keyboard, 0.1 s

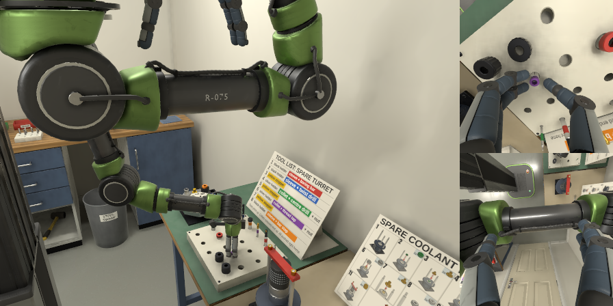R -51 23 495, 0 100 0, 90 0 44, 126, tips 0 -75 146, 12 74 147, -12 74 147. L 13 775 911, 0 100 0, 15 0 99, 22, tips 0 20 145, 12 -20 146, -12 -19 146. Base. Camera 1639, 0 39 92, 100 0 0

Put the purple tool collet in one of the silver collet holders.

L> x8
